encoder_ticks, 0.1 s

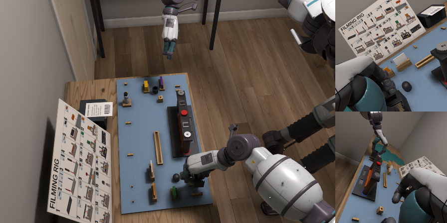R joints 123 74 -95 107 128 -53 -53, 664 -294 186, 6 20 -98, 29 93 21, 19, tips 24 31 133, 26 86 136, 9 54 93. L joints 109 70 -88 131 45 -69 69, 642 255 98, 5 0 -100, -100 1 -5, 21, tips 22 -36 153, 34 -77 155, 9 -78 154. Torso joints 405. Base. Camera 828 760 1167, -9 -60 -79, -99 13 1
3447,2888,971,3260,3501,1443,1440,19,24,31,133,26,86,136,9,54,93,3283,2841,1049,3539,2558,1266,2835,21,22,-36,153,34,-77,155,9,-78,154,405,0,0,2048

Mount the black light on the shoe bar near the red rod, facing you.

3447,2888,971,3260,3501,1443,1440,20,24,30,133,26,86,136,9,54,92,3322,2785,1071,3557,2597,1188,2860,6,23,-51,148,33,-68,152,8,-70,151,404,0,0,2048
